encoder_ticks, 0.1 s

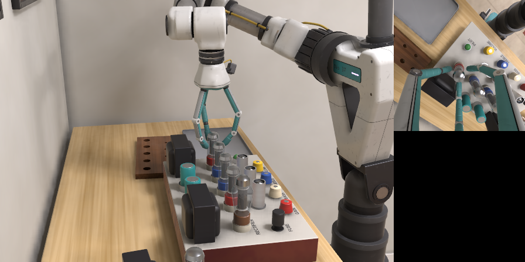R joints 124 45 -106 123 -70 86 157, 376 -115 142, -3 -3 -100, -12 99 -2, 43, tips 0 -29 199, 24 13 199, -24 13 198. Torso joints 267. Base. Camera 679 944 570, -23 -91 -34, -97 24 -1
3457,2562,847,3443,1247,3025,3829,43,0,-29,199,24,13,199,-24,13,198,267,0,0,2048

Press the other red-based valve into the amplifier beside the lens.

3457,2562,847,3443,1247,3025,3829,45,0,-29,199,25,14,199,-25,15,199,267,0,0,2048
